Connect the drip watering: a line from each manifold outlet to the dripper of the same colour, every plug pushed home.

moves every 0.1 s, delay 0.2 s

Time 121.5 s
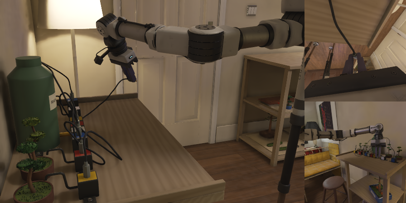C519 R484560513529590531433496574012e538516438

R471487476488502515500e501476500
R470493475489502515500e501478500
R470496474488503515500
R470497474488503515500
R470497475489502515500
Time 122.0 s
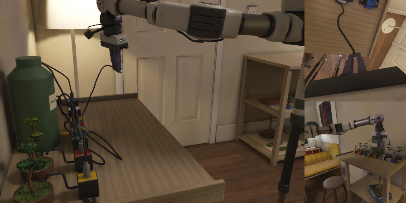C519 R471550502505599511437494578012e538503439

R470498475489502515500
R470498475488503515500
R471499475488503515500
R471502476488502515500e502495497
R471506478489502515500e501496498
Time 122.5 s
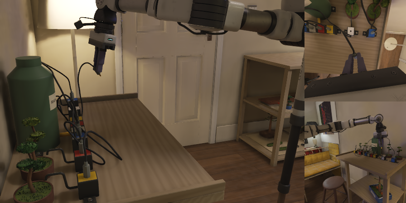C519 R455548488478597491443495582012e539498438

R473514482489503515500
R477523485488503515500
R483532490488502515500
R488536495489502514500
R495533499492502511500e499513500
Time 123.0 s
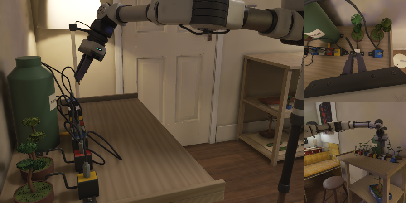C519 R440554478453584473448498585012e539498437

R498525500495502507500e499508501
R500515500
R500508500499500501500
hold
hold
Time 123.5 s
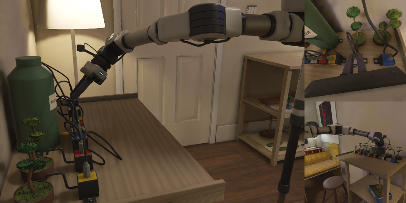C519 R437568476439571465451500587012e538505438

hold
R501502498
R501505496
R501507496
R500507499
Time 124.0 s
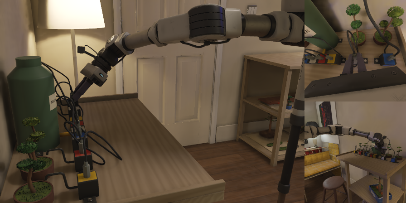C519 R437569476438570465450500587012e538505438

R499505502
R499503504
R499501504
R500501502
R500503500
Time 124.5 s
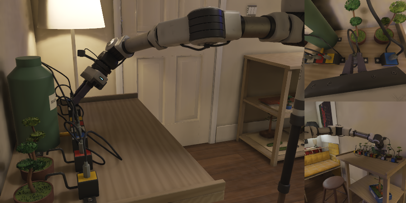C519 R437572476438570465450500587012e538507438

R500505499
R500509500
R500513500
R499516500
R499519500e498506503
